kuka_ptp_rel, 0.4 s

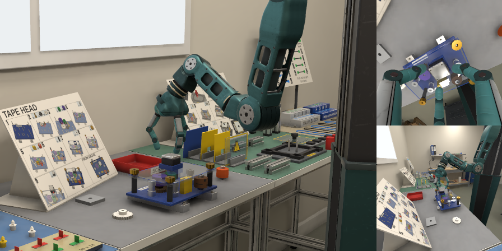R joints 45 7 111 27 -88 142, 379 -233 999, 0 0 -100, -100 2 0, 62, tips 0 -39 152, 33 19 152, -34 20 152. Torso joints 835. Base. Camera 201 1552 1401, 7 -98 -19, -100 -8 3

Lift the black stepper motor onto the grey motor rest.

PTP_REL {A1 0.13, A2 -0.88, A3 -1.86, A4 0.39, A5 2.21, A6 -1.74}
GRIP(62.0)
